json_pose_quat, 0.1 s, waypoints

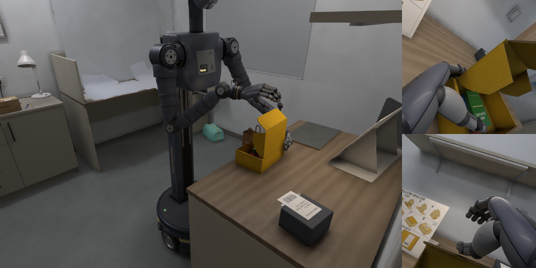R 505 12 1114, 67 44 -59, 65 3 76, 52, tips 15 13 124, 21 80 125, 4 81 125, -13 81 122, -28 83 109. L 502 82 906, -5 -98 -17, -100 4 7, 96, tips 15 12 122, 21 -106 124, 4 -106 125, -12 -107 121, -28 -104 102. Base. Camera 1001 -909 1442, -64 63 -43, 70 71 -1
{"right": {"position": [0.505, 0.012, 1.114], "rotation": [0.142, 0.551, 0.702, 0.427], "gripper": 0.052, "thumb": [0.015, 0.013, 0.124], "index": [0.021, 0.080, 0.125], "middle": [0.004, 0.081, 0.125], "ring": [-0.013, 0.081, 0.122], "little": [-0.028, 0.083, 0.109]}, "left": {"position": [0.502, 0.082, 0.906], "rotation": [0.481, 0.546, -0.537, 0.427], "gripper": 0.096, "thumb": [0.015, 0.012, 0.122], "index": [0.021, -0.106, 0.124], "middle": [0.004, -0.106, 0.125], "ring": [-0.012, -0.107, 0.121], "little": [-0.028, -0.104, 0.102]}, "base": [0.000, 0.000, 0.000]}

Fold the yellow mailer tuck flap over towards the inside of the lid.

{"right": {"position": [0.528, 0.021, 1.120], "rotation": [0.079, 0.601, 0.711, 0.357], "thumb": [0.014, 0.014, 0.124], "middle": [0.005, 0.080, 0.125], "ring": [-0.012, 0.080, 0.122]}, "left": {"rotation": [0.479, 0.548, -0.537, 0.426], "gripper": 0.095, "thumb": [0.015, 0.013, 0.122]}, "base": [0.000, 0.000, 0.001]}
